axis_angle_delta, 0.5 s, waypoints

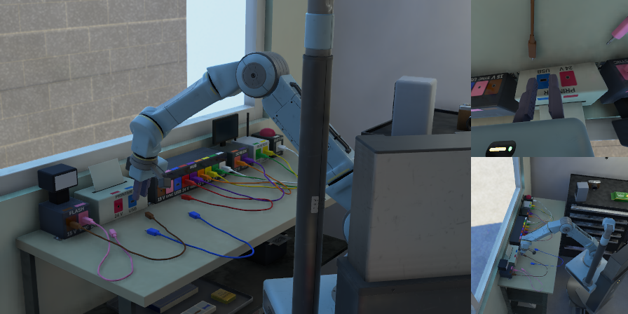R 443 489 68, 18 19 -97, -72 69 0, 19. Base. Camera -1134 526 651, 94 -17 -29, -18 -98 1

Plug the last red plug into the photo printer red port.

position: 10.8 -14.3 -1.3; rotation: -0.03 0.04 1.00 4.4
base: 0.0 0.0 0.0
